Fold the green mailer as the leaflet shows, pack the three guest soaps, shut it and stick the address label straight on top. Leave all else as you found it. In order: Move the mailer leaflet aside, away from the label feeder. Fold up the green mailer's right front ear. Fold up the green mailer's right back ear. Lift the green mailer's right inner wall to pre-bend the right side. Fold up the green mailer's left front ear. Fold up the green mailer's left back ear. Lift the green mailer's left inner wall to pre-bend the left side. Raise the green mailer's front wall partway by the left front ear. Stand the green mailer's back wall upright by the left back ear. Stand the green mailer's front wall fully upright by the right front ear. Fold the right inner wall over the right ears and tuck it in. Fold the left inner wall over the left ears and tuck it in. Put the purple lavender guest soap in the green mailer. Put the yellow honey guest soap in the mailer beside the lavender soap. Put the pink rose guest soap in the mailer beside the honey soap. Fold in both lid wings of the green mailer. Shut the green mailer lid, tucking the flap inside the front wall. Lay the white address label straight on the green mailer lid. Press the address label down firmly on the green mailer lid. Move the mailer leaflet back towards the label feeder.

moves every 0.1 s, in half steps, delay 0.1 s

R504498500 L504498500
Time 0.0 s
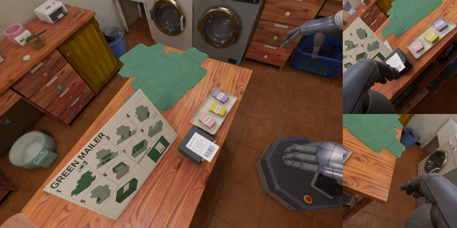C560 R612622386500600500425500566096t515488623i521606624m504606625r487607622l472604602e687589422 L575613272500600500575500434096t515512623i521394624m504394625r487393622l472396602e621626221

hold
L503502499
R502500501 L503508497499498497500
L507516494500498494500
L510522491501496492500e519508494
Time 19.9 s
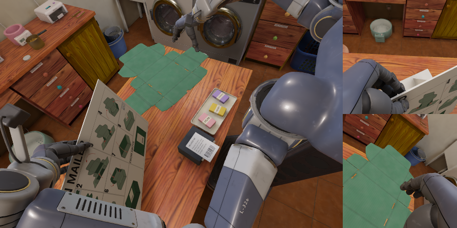C560 R500612397500600500425500566096t515488623i521606624m504606625r487607622l472604602e575579433 L429594283528581552596474489000t516459623i521446624m503449625r488451622l473449609e501590228

L479510481499464502500
L481510482499466502500t501472485i499516492r500502499e514504492
L481508482500466500500e511498494
L482508480500466500500e508498495
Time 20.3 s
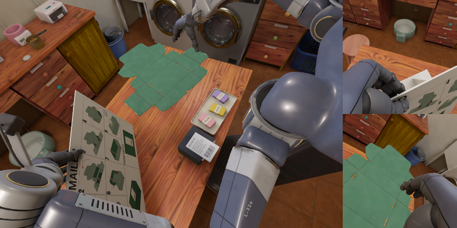C560 R500612397500600500425500566096t515488623i521606624m504606625r487607622l472604602e575578433 L424597279513581557595474515000t516460623i523447624m503449625r488451622l473449609e504591226

L479510481500466500500i496514493e506498496
L479510481500464500500t501470485i495512494
L481508482498464499500
L481510482498464499500
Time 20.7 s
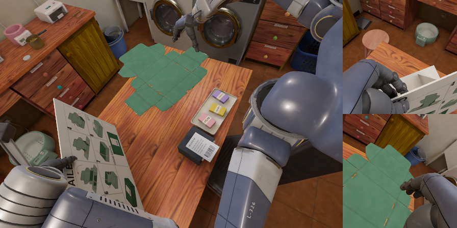C560 R500612397500600500425500566096t515488623i521606624m504606625r487607622l472604602e575579433 L418599275497581559588474540000t515460623i522447624m503449625r488450622l473449609e505591225

L482514485499468502500i499515493
L489532489499478502500
L496546494500488500500e506524500
L501544496e509522499
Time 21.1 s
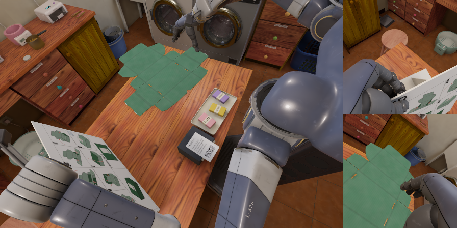C560 R500612397500600500425500566096t515488623i521606624m504606625r487607622l472604602e575579433 L413606272485581557578474557000t515459623i523446624m503449625r488450622l473449609e506594226

L501534496e506518500
L495524492504500495500e499514504
L484518481508500490500e486506510
L472516472511500487500e475498514
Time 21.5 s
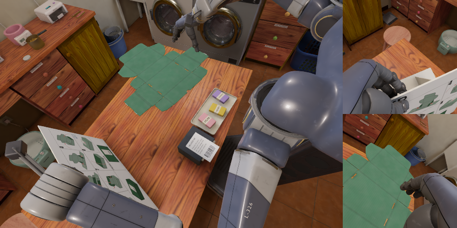C560 R500612397500600500425500566096t515488623i521606624m504606625r487607622l472604602e575579433 L412613270486580558576471558000t515459623i523447624m503448625r488450622l473449609e505597226

L464516465515500484500e469492518
L464516465515500484500e466490521
L470516467514500486500t501472486m502511494e465492523
L476514474511500489500e471490521
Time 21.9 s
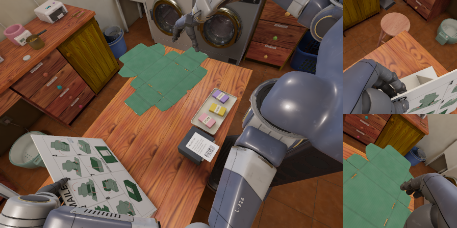C560 R500612397500600500425500566096t515488623i521606624m504606625r487607622l472604602e575579433 L404618263495574567572456553000t515460623i523447624m503448625r488450622l473449609e499595231

L484510481507498492500
L493504491504498495500i497515493m499510495r501504498
hold
L504496500
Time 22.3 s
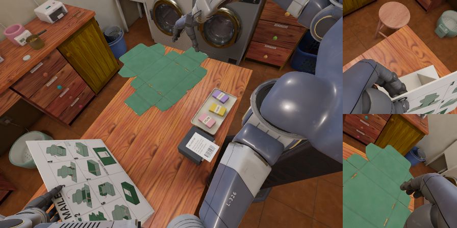C560 R500612397500600500425500566096t515488623i521606624m504606625r487607622l472604602e575579433 L400620260499571571570450551000t515460624i523447624m506448625r488449622l473449609e496594233

hold
L504498500t501478490i497512494m499508496r500503498
Lt500492498i499504499m500503499r500501499
Lt500501500i500499500m501499500r500499500l500499500
Lt500502500i501498500m501498500r500498500l500498500
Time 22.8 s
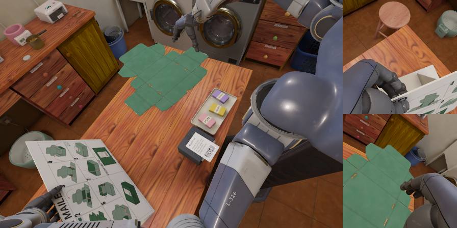C560 R500612397500600500425500566096t515488623i521606624m504606625r487607622l472604602e575579433 L400620260499571571570450551000t516461624i523447624m505448626r488449622l473449609e496594233

Lt500503500i501497500m500497500r500496500l500496500
Lt500503500i501496500m500496500r500495500l500495500
Lt500511500i501486501m500485501r500483500l500484500
Lt500519500i499478500m499472500r500481500l499481501
